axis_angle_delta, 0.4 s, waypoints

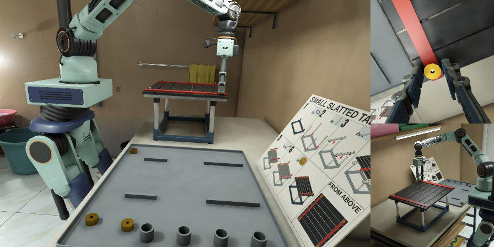R 594 57 250, 0 0 -100, 16 99 0, 35. Base. Camera 474 -890 362, -2 96 -28, 100 4 5

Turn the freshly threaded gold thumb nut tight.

position: 0.0 0.0 0.0; rotation: 0.00 0.01 -1.00 0.6; gripper: 1.8
base: 0.0 0.0 0.0
